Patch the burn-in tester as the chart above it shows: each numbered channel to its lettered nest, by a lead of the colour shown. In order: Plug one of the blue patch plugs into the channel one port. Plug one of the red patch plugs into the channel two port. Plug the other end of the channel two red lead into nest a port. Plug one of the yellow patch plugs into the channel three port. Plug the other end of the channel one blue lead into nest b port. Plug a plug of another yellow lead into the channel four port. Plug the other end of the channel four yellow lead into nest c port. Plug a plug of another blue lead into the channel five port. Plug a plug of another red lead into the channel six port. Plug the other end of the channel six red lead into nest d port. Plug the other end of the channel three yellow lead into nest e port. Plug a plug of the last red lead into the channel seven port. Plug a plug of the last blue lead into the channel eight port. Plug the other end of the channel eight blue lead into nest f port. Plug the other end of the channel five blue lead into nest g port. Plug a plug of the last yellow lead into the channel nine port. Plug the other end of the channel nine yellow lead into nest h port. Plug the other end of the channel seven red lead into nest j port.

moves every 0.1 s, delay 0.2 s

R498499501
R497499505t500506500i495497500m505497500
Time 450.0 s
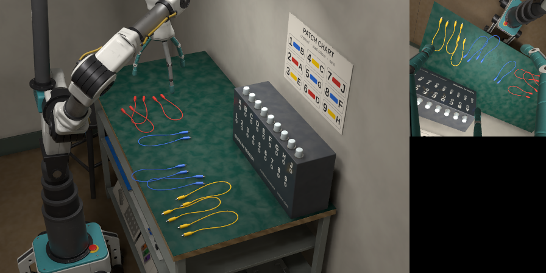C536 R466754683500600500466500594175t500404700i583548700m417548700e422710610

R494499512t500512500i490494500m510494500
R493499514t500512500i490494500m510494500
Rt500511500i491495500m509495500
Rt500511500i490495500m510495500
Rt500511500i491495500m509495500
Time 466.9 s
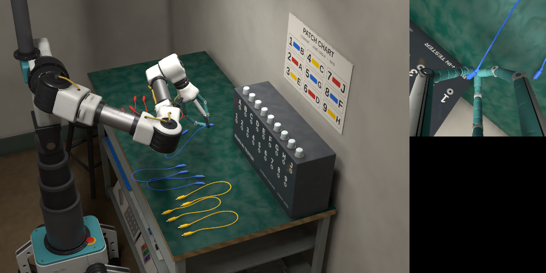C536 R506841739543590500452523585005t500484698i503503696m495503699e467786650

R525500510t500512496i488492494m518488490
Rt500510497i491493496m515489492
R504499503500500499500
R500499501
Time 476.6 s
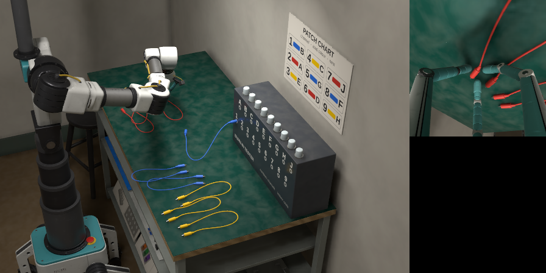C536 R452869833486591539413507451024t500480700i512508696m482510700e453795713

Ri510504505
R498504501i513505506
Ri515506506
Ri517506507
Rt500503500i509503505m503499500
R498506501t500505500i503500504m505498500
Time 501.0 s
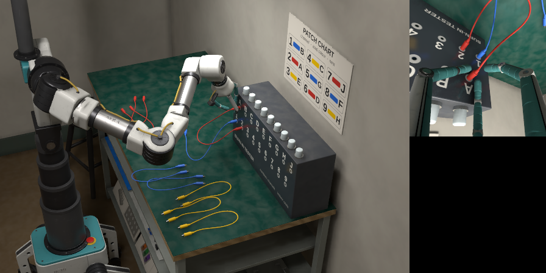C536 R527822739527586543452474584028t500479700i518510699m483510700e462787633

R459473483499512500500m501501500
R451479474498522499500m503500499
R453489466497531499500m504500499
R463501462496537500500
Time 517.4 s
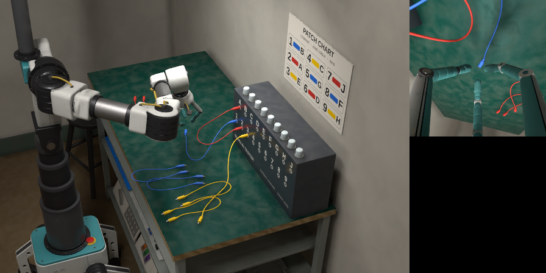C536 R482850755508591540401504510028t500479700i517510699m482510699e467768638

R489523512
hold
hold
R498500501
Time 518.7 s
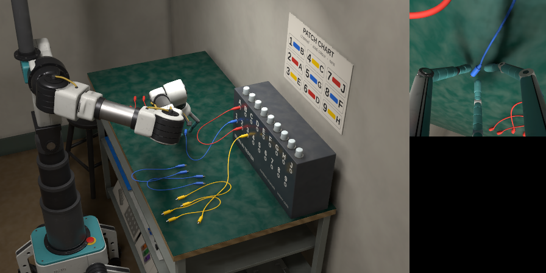C536 R478868763508591540400506506026t500479700i514509697m482510699e468779646

Ri507503504
Ri510504505
Ri513505506
Ri515506506
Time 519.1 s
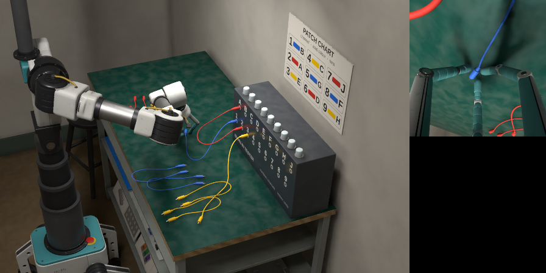C536 R478869764508591541400507506022t500479700i510507696m482510699e468778646

R499504500i516506506
Rt500503500i508503505m502499500
R499506499t500506500i503500504m504498500
R500508499i502500503
R500511499t500506500i502499503m504497500
R499514499t500500499i506501503m504497500
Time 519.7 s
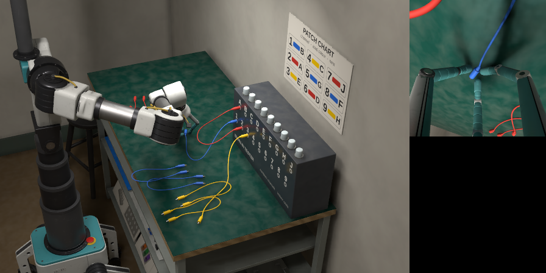C536 R478869764508591541400507506016t500483700i506506697m485509699e468779646

R498515499t500499500i507501503
Rm504498500
Rt500497501m504498500
Rm504498500
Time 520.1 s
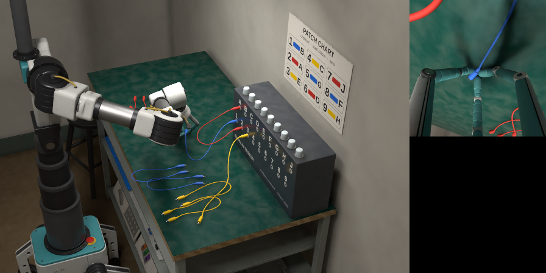C536 R479870764509591541400508506010t500485698i504506696m489506699e468779646

Rt500501500i503498502m504497498
Rt500509497i494493498m513492493
Rt500517495i485488494m522487489
Rt500518494i483487492m523486488
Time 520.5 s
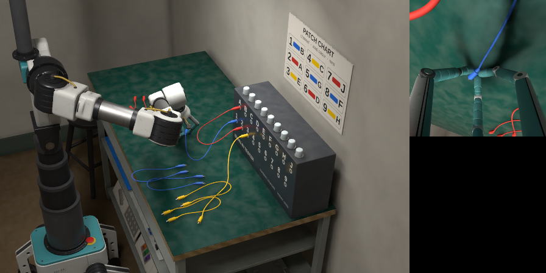C536 R479870764510590542400508506008t500485698i504505696m492505699e468780646

hold
hold
R498505500499500501500t500509498i492493497m511493495
R498499500500500500500t500500501i500500501m500500501
R498497501t500499500i501500500m499501500
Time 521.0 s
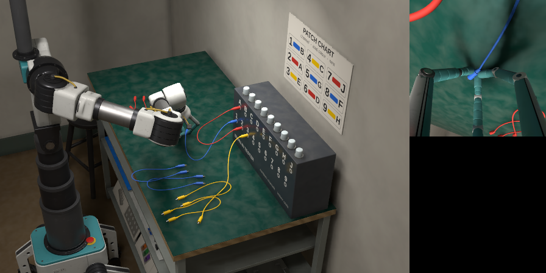C536 R479870764510590542401508506005t500486697i502505695m494504698e468780646

Rt500498500i502501500m499501500
Rt500498499i502501500m499501499
Rt500498499i503501500m498501499
R499498500t500498500i503501500
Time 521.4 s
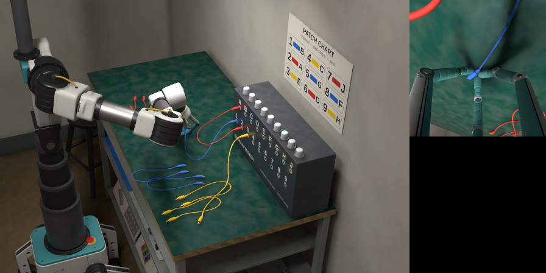C536 R479870764510590542401508506010t500483697i503507696m492506699e468780646

Rt500497501i508503501m494503500
Rt500498502i509503502m493504501
Rt500500501
Rt500502501i508502503
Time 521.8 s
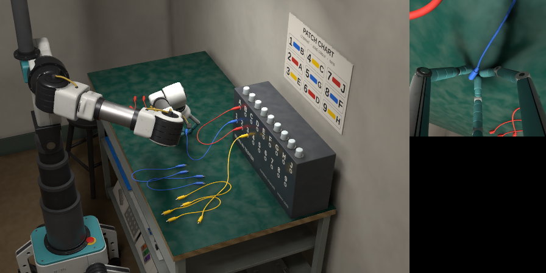C536 R479869764510590542400508506017t500480697i507508696m487508698e468779645

R499501499t500502500i509502503
Ri510503503
Ri510503504
R499502500i511503504
Ri512503504
Ri513504504
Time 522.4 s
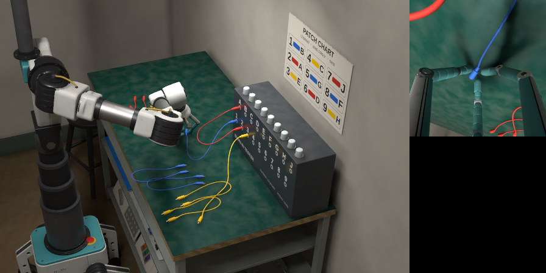C536 R479869764510590542401508506021t500482698i510509696m483510699e468779645

Ri514504504
R499501500i514504505
R499499499i515504505
R499497499i515504505
R499495499i515504504
R499495499
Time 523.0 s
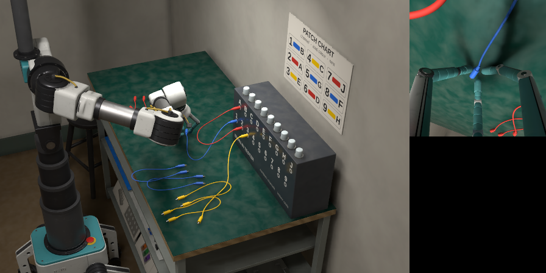C536 R479868764510590542400508506022t500482698i512509698m483510699e468779645

R499496500i512504503
hold
Ri507503502
Ri505503501
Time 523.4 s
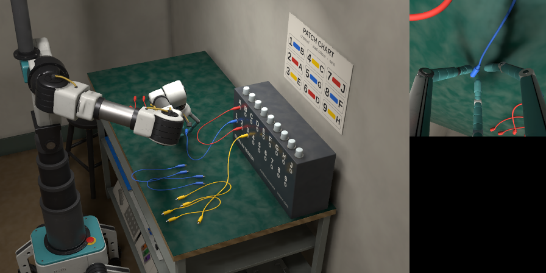C536 R479867764510590542400508506027t500482698i519510700m483510699e468778645

Ri503503501
Ri502502501
R499500501500499500500i501502500
R500500502499497501500i500502500
R501502502499496501500i499501500
R501507502i498501500
R500510501499498501500i498500500
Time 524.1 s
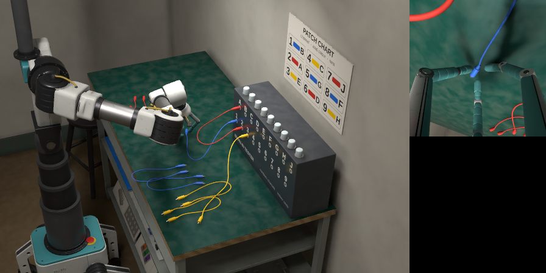C536 R479867764509591541400508504027t500482698i519512699m483510699e468777646

R499510500i499500500
R499508501i502500501
hold
Ri507502503
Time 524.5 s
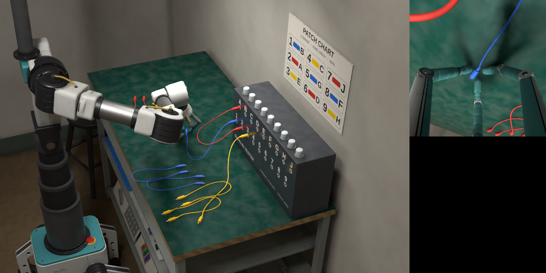C536 R479869764507591541400506502021t500482698i509509696m483510699e468778647

Ri509502504
Ri510503505
Ri512503505
Ri513504506
R499505500t500502501i506500505m503498501
R499507499i505499504
R499510500t500503501i503499503
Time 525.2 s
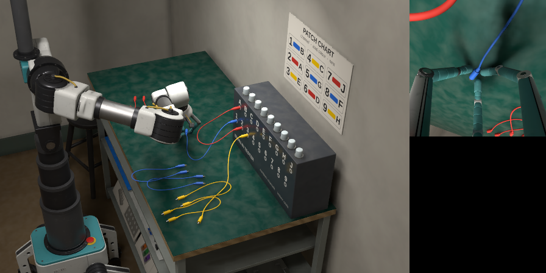C536 R479869764507591541400507501020t500482698i508508696m483510699e468778647

R499513500t500504501i503499504m504497500
R499515500i507501504m505497500
Rt500498501i508501503
R497515500499500501500m505497500
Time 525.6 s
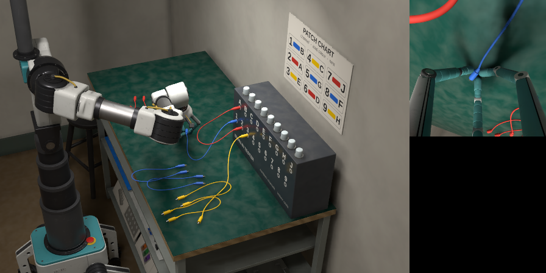C536 R480869764508591541400508502011t500486699i504506697m488507700e468778646

Rt500506498i498494500m509494496
Rt500514496i489489496m518489492
Rt500521493i481485491m525485487
hold
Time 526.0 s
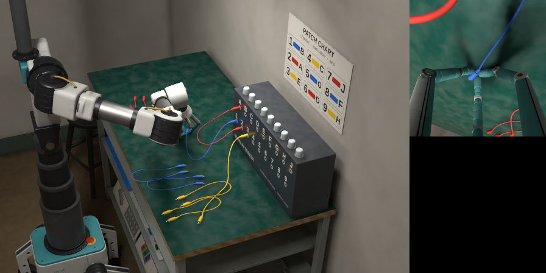C536 R480870764509590542400509502006t500487698i502506696m492505699e468779647

Rm523486488
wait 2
R496503500
R496491499499501502500
R498471496499505501500
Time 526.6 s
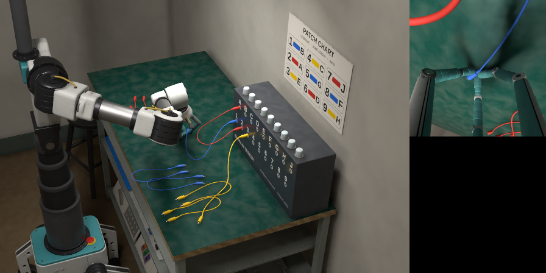C536 R480870764509590542400509502005t500487697i501506696m493505699e468779647

R501450491499510500500e501473486
R509438478499517497500t500513496i492490496m516491493e499467477
R516439465498524496500t500514496i490489495m517490492
R523445454497529496500t500513496i491490496m516491493
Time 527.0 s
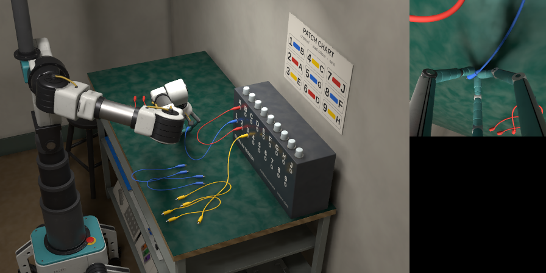C536 R481858762512591540401508510005t500487698i501505696m493505699e468773643

R527448448497531496500t500515495i489489494m517490492
R528450446496532495500t500517494i487488493m519488491
R529452446496532495500t500519493i484486491m521487489
R529452447495533495500i483486490m523486488
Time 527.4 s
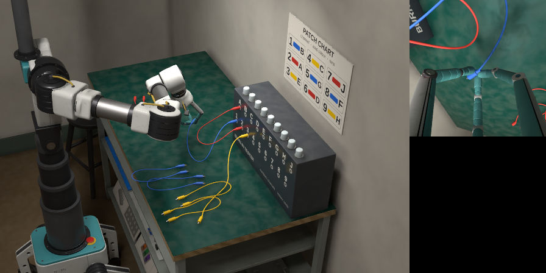C536 R490842745528591531410514541005t500487698i501506697m493505699e466765632

R531453448495533496500t500519493
R537456452495533497500i484486491e495477490
R545462461495531497500t500517494i488488494m519489491e499477500
R554477480495524498500t500513495i492490496m515491493
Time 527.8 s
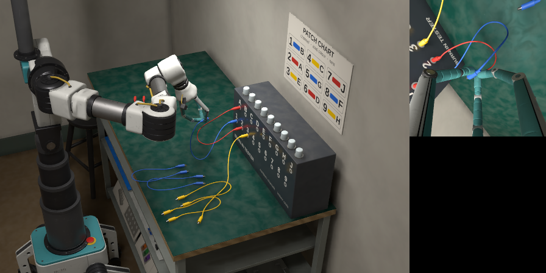C536 R500829730539591517427519566005t500487698i501505696m493505699e463758626

R558491500496517498500
R553500512i491490495
R543502515499505499500t500515495i489489494m516490492
R526500510t500517494i487487493m519489491
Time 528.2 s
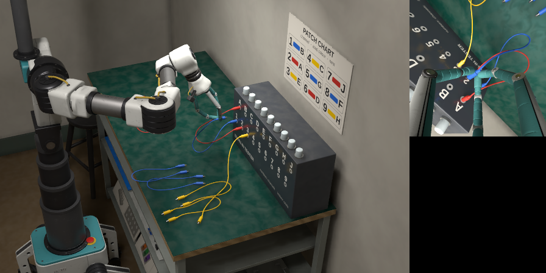C536 R517822722543590502447524581005t500487698i502506697m493505699e466754633

R512499505t500514495i491490495m515491493
hold
hold
R499499501
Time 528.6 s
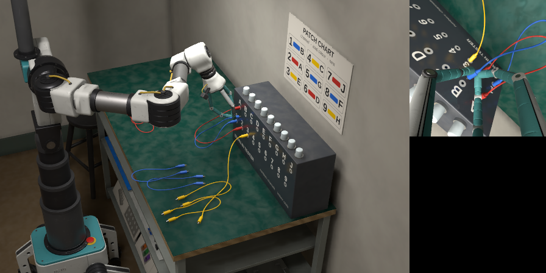C536 R526823725543590500449524583005t500487698i501506697m493505699e467755637

R499499501
Rt500516494i488488493m518489491
R501498502499499500500t500518493i485487492m520488490
R503498503499498500500i485486492
R505498503498497500500m521488490
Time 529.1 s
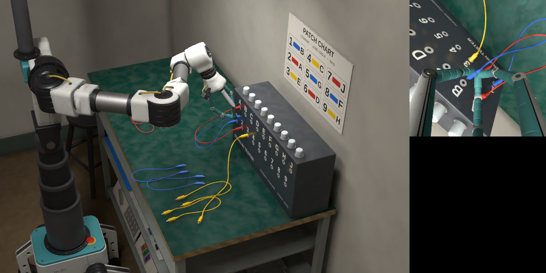C536 R526823725544590500449524583005t500488698i501506696m493505699e467755637

R505498504498496499500
R505497503498496499500
R506497504
R506498504499498500500
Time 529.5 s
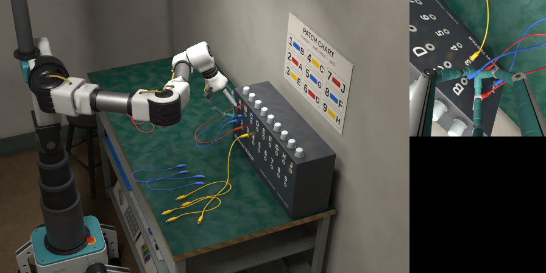C536 R528823726544590500446526580005t500488698i501506696m493505699e468754639

R506498504500499500500
R505498503502499501500
R505498501505500502500
R505498500507500503500t500520492i482484489m524486487
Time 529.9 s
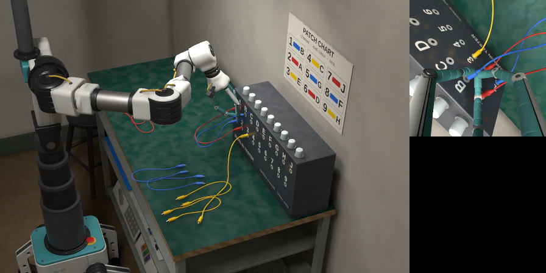C536 R530822727543590501445526579005t500488698i501506696m493505699e468754640

R506498500509500503500t500523491i478482487m527484486
R506498500510500503500t500525490i475480485m530481484
R506498499511500503500m530481483
R506498499511500504500t500524490i476479485m529481483
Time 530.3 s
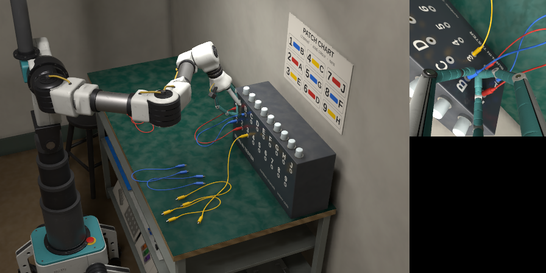C536 R531822727540591507444519581005t500489697i501507696m493506699e467755637

R507499499511500504500
R507498500511500504500e494503484
R507498500511500503500
R507498500511500503500
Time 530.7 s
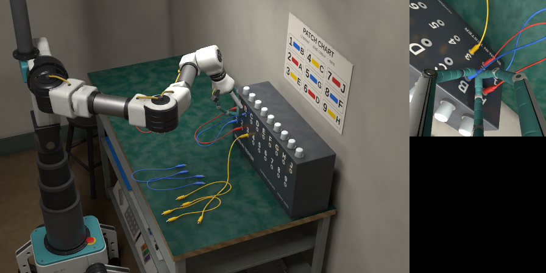C536 R531822727536592517443507582005t500490697i502507697m494506699e465757632

R508498500511500503500
R508498500511501503500
R508498500511500503500
R509499500510500503500
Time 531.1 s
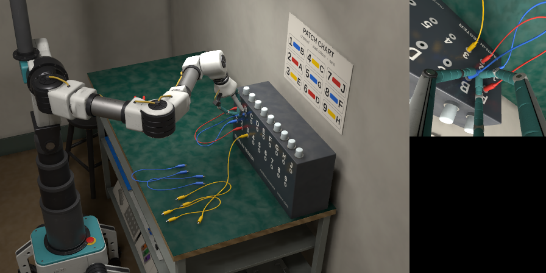C536 R532822727532590529443494582005t500490696i502508697m495507699e463758627

R509499501510500503500
R500500502499500499500
R498500502
R496499503495500498500
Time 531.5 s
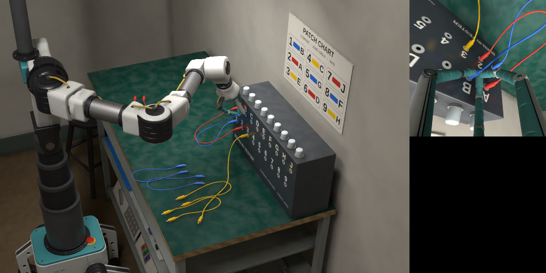C536 R533822727528589537444485581005t500490696i503508697m495507699e462760624

Rt500523491i476480486m529480482
hold
hold
R500499501502500500500
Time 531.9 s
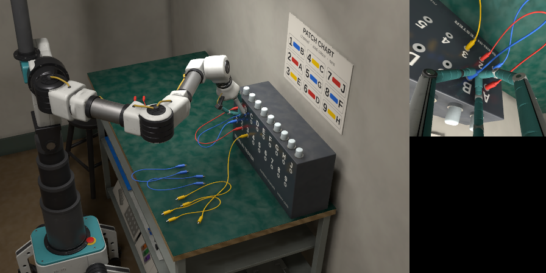C536 R532822727530590533443489582004t500490697i502507696m494506699e463759625

R502499501504500501500
R503499501505500502500
R504499502505500502500
hold
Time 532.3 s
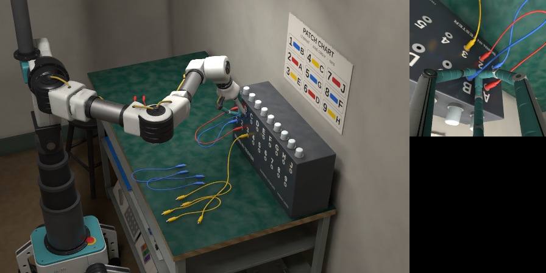C536 R533822727528589536443485581004t500490697i502507697m494506699e462760624

hold
hold
hold
R500499501t500512496i487490494m515490493
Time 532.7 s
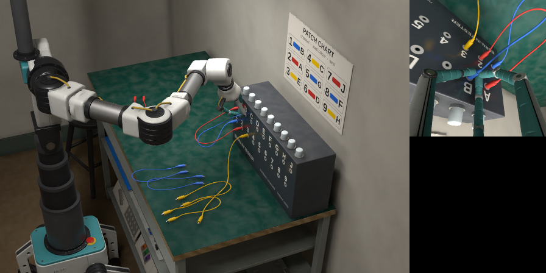C536 R533822727528588538444483581004t500490697i502507697m495506699e462760624

R497499500t500501500i499500500m500500501
Rt500499500i501500500m499500500
Rt500498500i501500500m499500499
R497499501t500498500i502500500m499500499
Rt500498500i502501500m498501500
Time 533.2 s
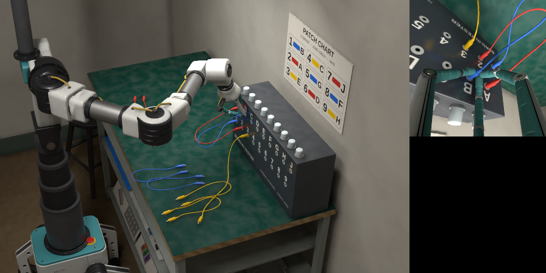C536 R532822727528588538444483581009t500487697i503509697m492507699e461760623

Rt500492501i510503501m492504500
Rt500490501i511502501m491503500
Rt500493501i510501501m493502500
Rt500499501i505500501
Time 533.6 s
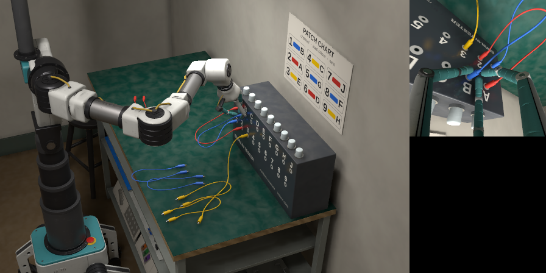C536 R532822727528588538444483581026t500478698i514511698m484510699e461760623

Rt500503501i503500501m498500500
R498498501m498500501
hold
hold
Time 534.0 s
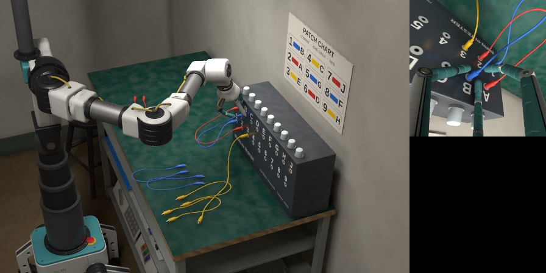C536 R532822727528588538444483581028t500479699i517511699m483511699e461760622

Rt500499500m498499500
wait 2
R494490499500501500500t500501500
R487481496500503500500t500501500
R471473490499508500500m499500500
R455472483499515500500m501500500
